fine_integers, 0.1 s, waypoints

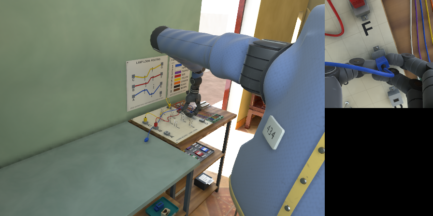R 52 -1096 34, 1 -13 -99, -95 -30 3, 0, tips 0 -11 157, 15 19 160, -15 -2 156. Base. Camera 399 287 684, -10 -91 -40, -100 9 5
5170,-109571,3392,24502,-17912,1286,0,0,-1139,15659,1517,1900,15961,-1517,-155,15639,0,0,0

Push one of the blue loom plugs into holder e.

5220,-109595,2737,24372,-17720,647,0,0,159,15057,1517,341,15261,-1517,-630,15314,6,1,1
